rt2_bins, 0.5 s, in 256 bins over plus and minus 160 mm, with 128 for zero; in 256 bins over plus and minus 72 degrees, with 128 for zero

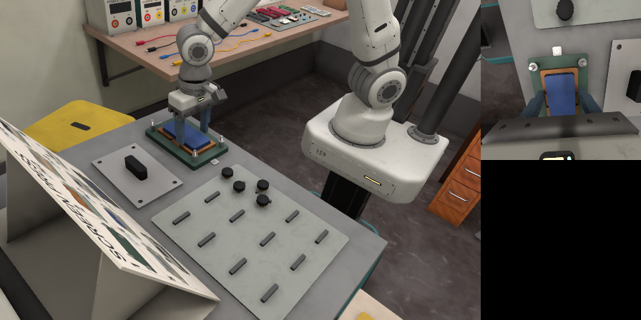R 450 -272 43, 0 0 -100, 100 -4 0, 67. Camera 943 222 544, -63 -44 -63, -64 76 11

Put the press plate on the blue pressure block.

0 146 127 140 128 128 128 181
